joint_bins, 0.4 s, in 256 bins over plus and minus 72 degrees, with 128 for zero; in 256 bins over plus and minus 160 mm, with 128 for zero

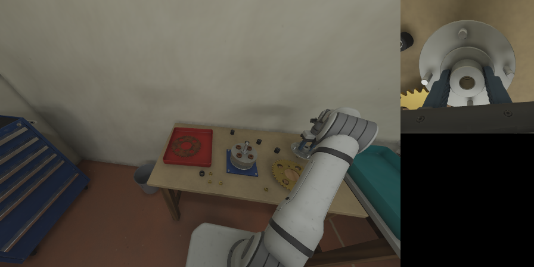R joints 32 51 65 0 64 -33, 642 -360 101, 0 0 -100, 3 -100 0, 44. Torso joints 465. Base. Head 10 42. Camera 7 164 703, 73 13 -67, 18 -98 0

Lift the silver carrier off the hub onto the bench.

129 136 124 127 125 127 78 128 128 128 128 128 128
